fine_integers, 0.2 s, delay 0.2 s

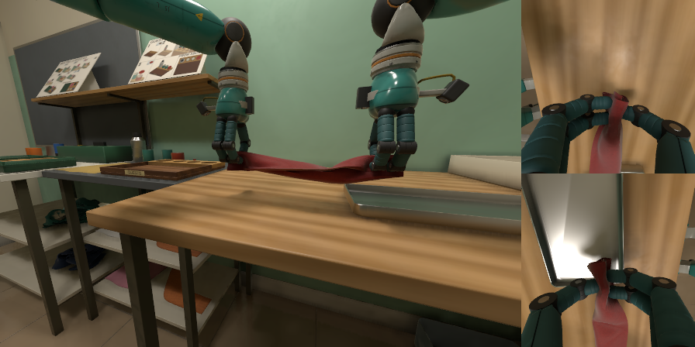R 507 -69 73, 0 0 -100, -100 1 0, 2, tips 0 -14 129, 12 5 131, -12 6 130. L 511 200 74, -1 0 -100, 100 0 -1, 3, tips 0 17 131, 12 -3 130, -12 -3 131. Base. Camera 176 30 121, 93 31 -18, 32 -95 0
50734,-6856,7262,22017,-22350,-7,178,0,-1356,12950,1151,465,13053,-1152,598,12997,51088,20026,7377,-22213,-22116,50,296,0,1718,13068,1152,-284,13014,-1151,-292,13099,0,0,0

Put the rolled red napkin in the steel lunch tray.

52263,-15836,7343,21994,-22319,14,0,0,-842,12664,1152,-31,12760,-1152,293,12817,52676,11138,7466,-22248,-22142,63,0,0,1015,12638,1152,205,12785,-1152,194,12831,2,-10,-1
